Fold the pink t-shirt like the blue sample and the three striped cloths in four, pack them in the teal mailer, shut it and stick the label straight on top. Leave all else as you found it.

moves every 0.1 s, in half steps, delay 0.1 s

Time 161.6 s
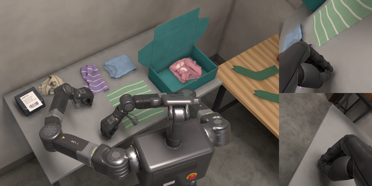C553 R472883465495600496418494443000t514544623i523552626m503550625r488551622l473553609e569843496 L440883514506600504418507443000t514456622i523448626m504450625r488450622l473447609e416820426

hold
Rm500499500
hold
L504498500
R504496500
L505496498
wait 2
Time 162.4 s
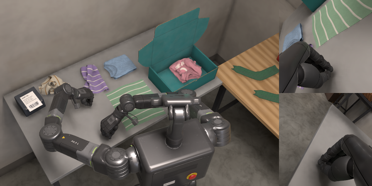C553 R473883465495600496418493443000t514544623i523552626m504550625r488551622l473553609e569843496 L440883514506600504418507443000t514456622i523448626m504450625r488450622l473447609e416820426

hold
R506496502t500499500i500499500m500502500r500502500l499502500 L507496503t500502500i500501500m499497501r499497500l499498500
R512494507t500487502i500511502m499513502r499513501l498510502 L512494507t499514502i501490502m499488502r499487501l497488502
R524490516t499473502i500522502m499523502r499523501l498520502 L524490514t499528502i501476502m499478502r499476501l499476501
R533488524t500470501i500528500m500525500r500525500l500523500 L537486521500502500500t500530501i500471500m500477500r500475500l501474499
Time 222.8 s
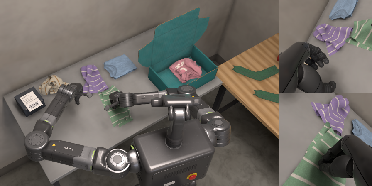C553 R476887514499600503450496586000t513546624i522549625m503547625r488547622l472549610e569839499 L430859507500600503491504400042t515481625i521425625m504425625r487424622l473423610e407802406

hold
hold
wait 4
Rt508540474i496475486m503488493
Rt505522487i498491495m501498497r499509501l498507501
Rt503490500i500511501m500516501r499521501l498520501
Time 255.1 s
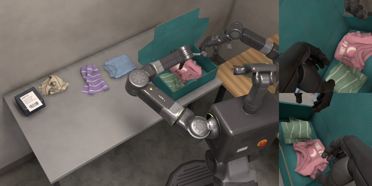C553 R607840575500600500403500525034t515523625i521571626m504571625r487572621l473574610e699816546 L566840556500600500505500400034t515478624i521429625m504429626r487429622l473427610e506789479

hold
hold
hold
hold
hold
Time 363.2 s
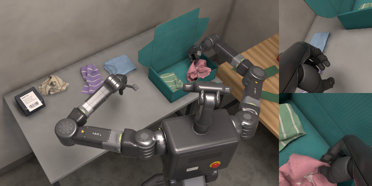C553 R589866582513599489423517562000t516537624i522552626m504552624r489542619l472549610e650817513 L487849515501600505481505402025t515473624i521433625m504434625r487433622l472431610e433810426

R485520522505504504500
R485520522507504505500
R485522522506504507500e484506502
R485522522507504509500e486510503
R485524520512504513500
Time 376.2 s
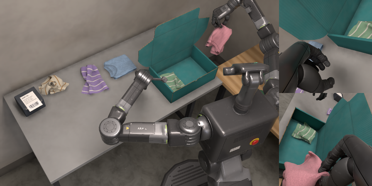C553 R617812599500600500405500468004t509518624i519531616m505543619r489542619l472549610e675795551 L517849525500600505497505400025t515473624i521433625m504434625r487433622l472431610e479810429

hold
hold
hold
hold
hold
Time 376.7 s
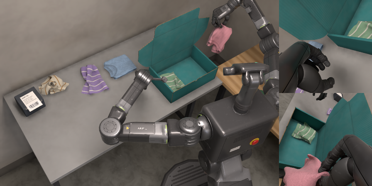C553 R617812599500600500405500468004t509518624i519531616m505543619r489542619l472549610e675795551 L517849525500600505497505400025t515473624i521433625m504434625r487433622l472431610e479810429

hold
hold
hold
hold
hold
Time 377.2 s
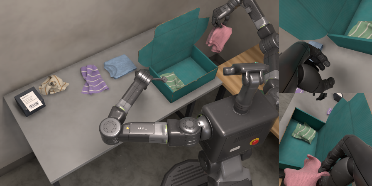C553 R617812599500600500405500468004t509518624i519531616m505543619r489542619l472549610e675795551 L517849525500600505497505400025t515473624i521433625m504434625r487433622l472431610e479810429

hold
hold
hold
hold
hold
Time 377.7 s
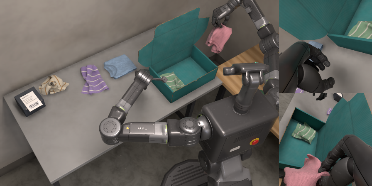C553 R617812599500600500405500468004t509518624i519531616m505543619r489542619l472549610e675795551 L517849525500600505497505400025t515473624i521433625m504434625r487433622l472431610e479810429

hold
hold
hold
hold
hold
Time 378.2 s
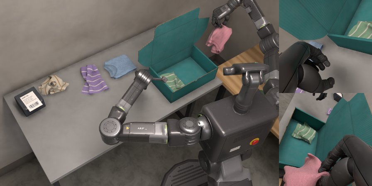C553 R617812599500600500405500468004t509518624i519531616m505543619r489542619l472549610e675795551 L517849525500600505497505400025t515473624i521433625m504434625r487433622l472431610e479810429

hold
hold
hold
hold
hold
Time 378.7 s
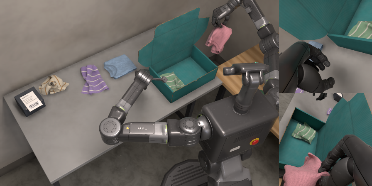C553 R617812599500600500405500468004t509518624i519531616m505543619r489542619l472549610e675795551 L517849525500600505497505400025t515473624i521433625m504434625r487433622l472431610e479810429

hold
hold
hold
hold
hold
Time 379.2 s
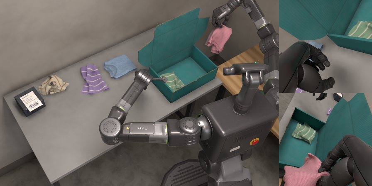C553 R617812599500600500405500468004t509518624i519531616m505543619r489542619l472549610e675795551 L517849525500600505497505400025t515473624i521433625m504434625r487433622l472431610e479810429

R504498502500502500500
R508500507500506500500
R512504518500512500500
R517510526500518500500
R519518532500522500500
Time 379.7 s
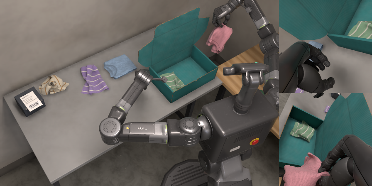C553 R619813602500600500403500475004t509518624i519531616m505543619r489542619l472549610e676796551 L517849525500600505497505400025t515473624i521433625m504434625r487433622l472431610e479810429

R518524531502524501500
R512532522503524499500
R506540511503522499500
R501548503503520497500
R500554500504518495500
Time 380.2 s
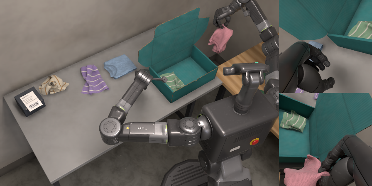C553 R621823607502600501400502495004t508518624i519530616m505543619r489542619l472549610e681801551 L517849525500600505497505400025t515473624i521433625m504434625r487433622l472431610e479810429

R500554500504514495500
R499552497504510495500
R492546493505506493500
R483544484507502492500e509516499
R472538478508500490500e505510498
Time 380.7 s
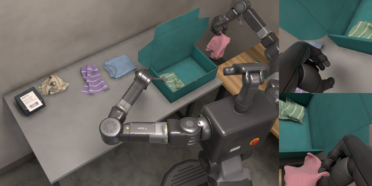C553 R620835607507600505400507502004t508518624i519530616m505543619r489542619l472549610e686808550 L517849525500600505497505400025t515473624i521433625m504434625r487433622l472431610e479810429

R466538471508500490500e499510502
R461534469509500489500e496510500
R460532466510500487500
R459530468511498485500
R461530469512498486500
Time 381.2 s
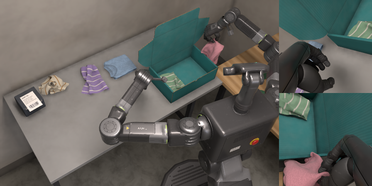C553 R610845599519597513402519502004t508518624i519530616m505543619r489542619l472549610e685810550 L517849525500600505497505400025t515473624i521433625m504434625r487433622l472431610e479810429

R459530468514500482500
R461526469515500480500
R459524468515500478500
R460524466515500480500
R460524466514500482500
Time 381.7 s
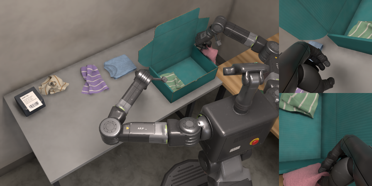C553 R600851592535591524406534506004t508517624i518530616m505543619r489542619l472549610e677810551 L517849525500600505497505400025t515473624i521433625m504434625r487433622l472431610e479810429

R459524468513500484500
R461524469511500485500e453496504
R459524468510500487500e454496503
R461522469509500489500
R462524467508500490500
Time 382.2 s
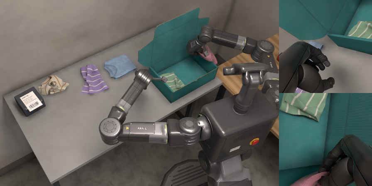C553 R591857586545584531411544509004t508517624i518530616m505543619r489542619l472549610e666810552 L517849525500600505497505400025t515473624i521433625m504434625r487433622l472431610e479809429

R463526470507500492500
R464526472506500491500
R471522475505500493500
R476518479504500495500
R486512486
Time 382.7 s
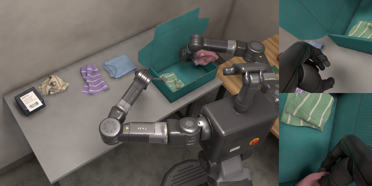C553 R582863580550579535414550511004t508517624i518530616m505543619r489542619l472549610e656812552 L517849525500600505497505400025t515473624i521433625m504434625r487433622l472431610e479809429

R491508490
hold
hold
hold
hold
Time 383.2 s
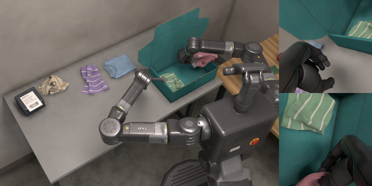C553 R582864579550579535414550511004t508517624i518530616m505543619r489542619l472549610e655812552 L517849525500600505497505400025t515473624i521433625m504434625r487433622l472431610e479809429

hold
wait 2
R501498498
R498500495501498498500
R493504491499498497500
R490506487499498497500
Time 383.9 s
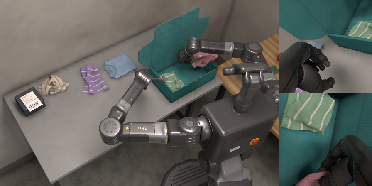C553 R581864579551578536414550511004t508517624i518530616m505543619r489542619l472549610e654813552 L517849525500600505497505400025t515473624i521433625m504434625r487433622l472431610e479809429

R487510484497496497500
R484512481497494497500
R481514477497494497500
R479514476496494498500
R479516476494494498500
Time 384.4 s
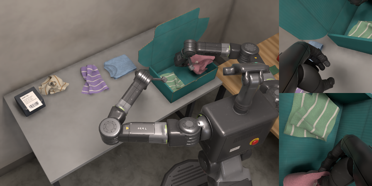C553 R577867575551578536415553506004t508517624i518530616m505543619r489542619l472549610e649814551 L517849525500600505497505400025t515473624i521433625m504434625r487433622l472431610e479809429

R480516475494492500500
R482518475494492500500
R481518477495492502500
R481518477493492501500e484506496
R483518478493490501500
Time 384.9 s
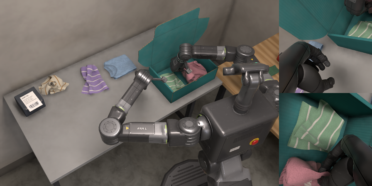C553 R571872569549580535415553498004t508517624i518530616m505543619r489542619l472549610e644817549 L517849525500600505497505400025t515473624i521433625m504434625r487433622l472431610e479810429

R485516479490490503500
R484516481490492503500
R487514484490494503500
R491512485493494501500
R494506489495494502500
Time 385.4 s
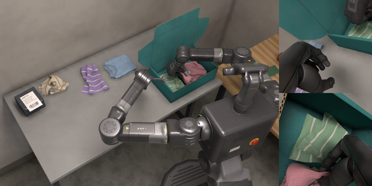C553 R567877565546583532415551488004t508517624i518530616m505543619r489542619l472549610e641820548 L517849525500600505497505400025t515473624i521433625m504434625r487433622l472431610e479810429

R497502492
hold
hold
hold
R503498499499500502500t507517500i502518507m499518506r498518502l500509500
R503498499497500503500t509514500i502545510m500520506r498524503l499521500
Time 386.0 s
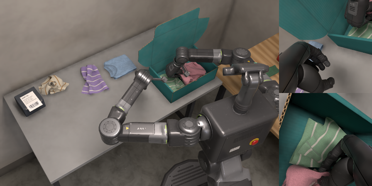C553 R566878564545584532415551486005t509518624i519531616m504544619r489542619l472550610e641820548 L517849525500600505497505400025t515473624i521433625m504434625r487433622l472431610e479810429

R503498499495500507500t509507499i501553504m500521504r499526503l500521500
R504498500494500509500t504493499i499536499m500519501r500520500l501519499
R504496500493500512500t499489500i500509500r500511499l501511499
R504496502490500513500t497491500i501496502r500506499
R502496501490500513500t498495500i501493502r500502500
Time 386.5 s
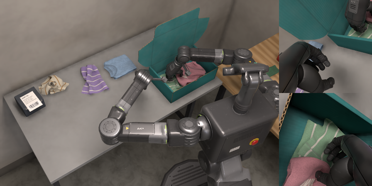C553 R566878564539588528412544484042t517521624i520582624m504575625r487575621l472577609e645822549 L517849525500600505497505400025t515473624i521433625m504434625r487433622l472431610e479810429

R503496499490500513500l500501500
R503498499490500513500
R504498500492500510500
R504498502495500507500
R503496499496500505500
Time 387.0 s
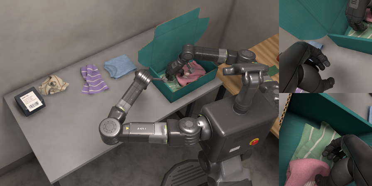C553 R566878564529593521408533480043t515518624i521576625m504576625r487577621l472578609e650824549 L517849525500600505497505400025t515473624i521433625m504434625r487433622l472431610e479810429

hold
R503498499
hold
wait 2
R503494499
R503490499499502502500
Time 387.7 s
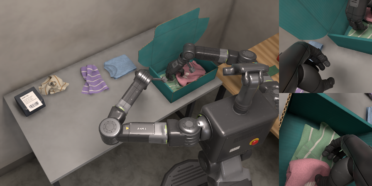C553 R566877563528594519407532480043t515518624i521576625m504576625r487577621l472578609e650825549 L517849525500600505497505400025t515473624i521433625m504434625r487433622l472431610e479810429

R503484499497502503500
R504478500494502504500
R506470500491502505500
R506462500489504506500
R508456501489506506500
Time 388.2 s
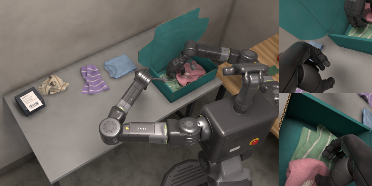C553 R566872563525596514406527480043t515518624i521576625m504576625r487577621l472578609e652824550 L517849525500600505497505400025t515473624i521433625m504434625r487433622l472431610e479810429

R511454500490506509500
R514452502492512510500
R521452502494518510500e536484506
R529452503494526510500e545482507
R535452505495534513500
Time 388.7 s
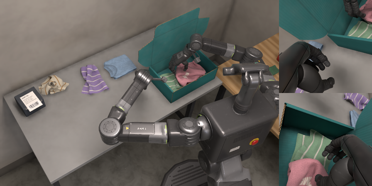C553 R569861564518598505402519491043t515518624i521576625m504576625r487577621l472578609e659820551 L517849525500600505497505400025t515473624i521433625m504434625r487433622l472431610e479810429

R538454507495538513500
R541452506497538512500
R543456505497536512500
R543460505500534511500
R544464503501530509500
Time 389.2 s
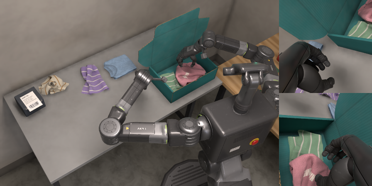C553 R579850565507600498403508524043t515518624i521576625m504576625r487577621l472578609e673818551 L517849525500600505497505400025t515473624i521433625m504434625r487433622l472431610e479810429

R547464502503526510500
R549466501503522510500
R553468502503520508500
R556470501503520508500
R558470500504520506500
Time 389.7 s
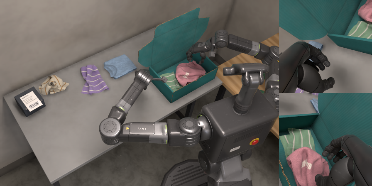C553 R590843565500600500408500540043t515518624i521576625m504576625r487577621l472578609e687816548 L517849525500600505497505400025t515473624i521433625m504434625r487433622l472431610e479810429

R562472497502520505500
R564472498502518505500
R564476498502516505500e560484475
R559480498502514505500
R550484499502512505500
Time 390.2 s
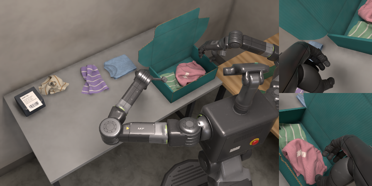C553 R604837565496600503415495553043t515518624i521576625m504576625r487577621l472578609e702813543 L517849525500600505497505400025t515473624i521433625m504434625r487433622l472431610e479810429

R541488500501508503500
R529490499
R518494499500502500500
R510496497
hold
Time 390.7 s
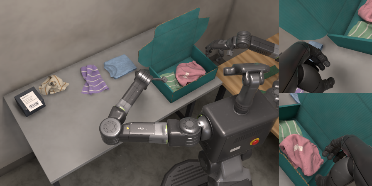C553 R611836565494600504418493557043t515518624i521576625m504576625r487577621l472578609e708812539 L517849525500600505497505400025t515473624i521433625m504434625r487433622l472431610e479810429

hold
hold
R498498499 L506496502500502500500t500503500i500497500m500497500r500497500l500497500
R496498500500496500500 L510494508500506500500t500508500i500492500m500491500r500491500l500491500
R493498501500490500500 L517492516500514500500t500511500i500489500m500489500r500489500l500489500
R490500503500484500500 L525490523497520501500
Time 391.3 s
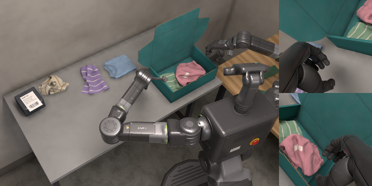C553 R610835565494600504416493554043t515518624i521576625m504576625r487577621l472578609e707813539 L519849526500600505493505400039t515480624i521426625m504426625r487425622l472423610e479810431

R487500501500480500500 L534488533497528501500
R480502501500474500500 L542488541497534501500
R477502499500470500500 L548488548497536501500
R477504499499468497500 L549488548497536501500
R476504496499468497500 L549490548497536501500
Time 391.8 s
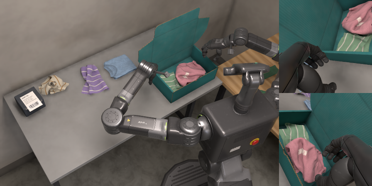C553 R605836566495600502405495532043t515518624i521576625m504576625r487577621l472578609e703814542 L530846537500600502463502407048t515484624i521422625m504422625r487421622l472419610e481810446

R476504495500468500500 L549492548497534501500
R475506492500468500500 L549494548497532501500
R475506492500466500500 L549496548499530502500e527498571
R471508491500464500500 L549498550499528502500e531496571
R470508488500464500500 L549500550500526500500e534498570
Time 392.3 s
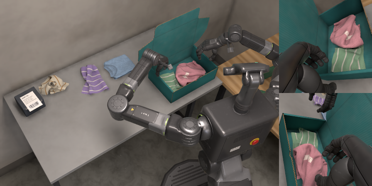C553 R598838564495600500400495504043t515518624i521576625m504576625r487577621l472578609e696816545 L542846550499600500440499420048t515484624i521422625m504422625r487421622l472419610e487810463

R469512485500464500500 L552502552500526500500
R468516483500462500500e460508514 L552508553499524502500
R464520481502460501500 L552508553499524502500
R464522483502460501500 L550512553499522502500
R464528481500462500500 L549516550500522500500
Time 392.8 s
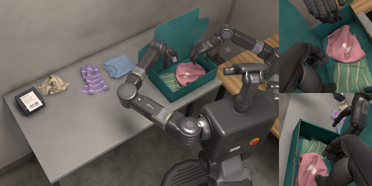C553 R590844561495600499404495471043t515518624i521576625m504576625r487577621l472578609e685819548 L555848563498600498425498434048t515484624i521422625m504422625r487421622l472419610e498812480

R464530481500464500500 L547518549500520500500
R467534480500466500500 L542520545499518502500
R469536481500468500500 L539522542499516502500
R472540484500470500500 L535526536501514503500
R476544486500474500500 L530532532501510503500
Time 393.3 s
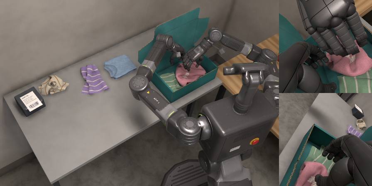C553 R583852557496600497415495448043t515518624i521576625m504576625r487577621l472578609e674824550 L564853573497600498417496444048t515484624i521422625m504422625r487421622l472419610e512814493

R479552487500480500500 L524544527501508503500
R483558489500484500500 L521556524499508502500
R486554492500488500500 L515556517e533520515
R490548494500490500500 L513550510500504500500
R493534495 L507534505
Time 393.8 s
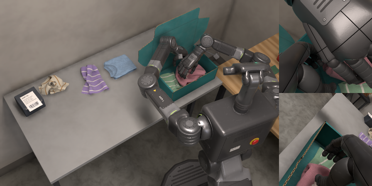C553 R579865555496600496423495437043t515518624i521576625m504576625r487577621l472578609e668830549 L569866578496600497414495449048t515484624i521422625m504422625r487421622l472419610e521819498

R496520494502496501500 L504522502
R497506497
L501502498
R501498498
R501498498
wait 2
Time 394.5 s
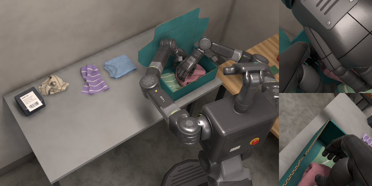C553 R578868555496600497424495435043t515518624i521576625m504576625r487577621l472578609e667831548 L569869579496600497414495449048t515484624i521422625m504422625r487421622l472419610e522820498

hold
R499498497 L499496497
L497496497
hold
R499498497
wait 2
R499500497 L501502498
R499504497 L501506498
R500514496 L502512496499498502500
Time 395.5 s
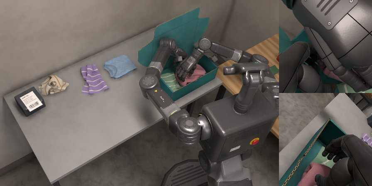C553 R578869555496600497424495435043t515518624i521576625m504576625r487577621l472578609e667832548 L569870579496600497414495449048t515484624i521422625m504422625r487421622l472419610e522821498

R500520496500498500500 L501518498499496502500
R498528495e496506498 L501524498500494500500
R495530496500498500500 L501530498501494498500
R495534496500498500500 L499532497500494500500
R496534494500496500500 L501532498502492501500
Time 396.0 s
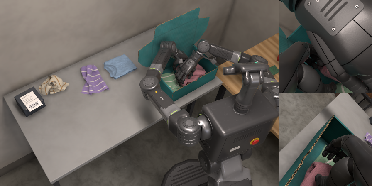C553 R577875555496600496425495434043t515518624i521576625m504576625r487577621l472578609e666834547 L569876579496600497416495446048t515484624i521422625m504422625r487421622l472419610e523824497

R498532495 L501528498
R500526496 L501524498500494500500
R499516497 L501514498
R499510497 L501508498
L501504498
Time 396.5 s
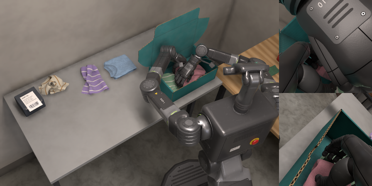C553 R577881554496600496426495433043t515518624i521576625m504576625r487577621l472578609e665837546 L569882579496600497418494443048t515484624i521422625m504422625r487421622l472419610e523827497

hold
hold
hold
Rt500504500i500495500m500496500r500495500l500494500 Lt500494500i500505500m500505500r500505500l500503500
hold
R501498498t500504500i500495500m500496500r500495500l500495500 Lt500494500m500505500r500505500
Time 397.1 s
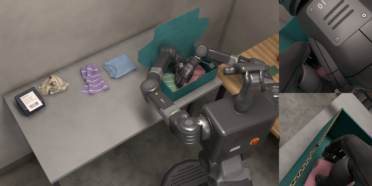C553 R577882554496600496426495433036t515521624i521572625m504573625r487572621l472573609e665837546 L569882579496600497418495443038t515479624i521426625m504426625r487426622l472422610e523827497

Rt500503500i500495500m500496500r500495500l500495500 Lt500496500i500504500m500505500r500505500l500503500
Rt500503500i500495500m500496500r500495500l500495500 Lt500496500i500504500m500505500r500505500
Rt500503500i500495500m500496500r500495500l500495500 Lt500496500i500504500m500505500r500505500l500503500
Rt500503500i500495500m500496500r500495500l500495500 Lt500496500i500504500m500505500r500505500l500503500
Rt500504500i500495500m500496500r500495500l500495500 Lt500496500i500504500m500505500r500505500l500504500
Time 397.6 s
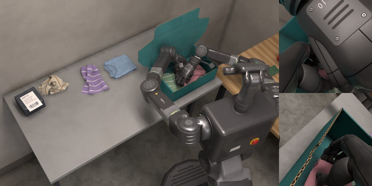C553 R577882554496600496426495433026t515525624i521565625m504567625r487565621l472567609e665837546 L569882579496600497418495443027t515474624i521431625m504433625r487433622l472426610e523827497

Ri500495500m500496500r500495500l500495500 Lt500496500i500504500m500505500r500505500l500504500
Rt499504500i500495500m500496500r500495500l500495500 Lt500496500i500504500m500505500r500505500l500504500
Rt499504500i500495500m500496500r500495500l500495500 Lt500496500i500504500m500505500r500505500l500505500
Rt500504500i500495500m500496500r500495500l500495500 Lt500496500i500504500m500505500r500505500l501506500
Rt500505500i500494500m500496500r500495500l500495500 Lt500496500i500504500m500505500r500506500l501506499
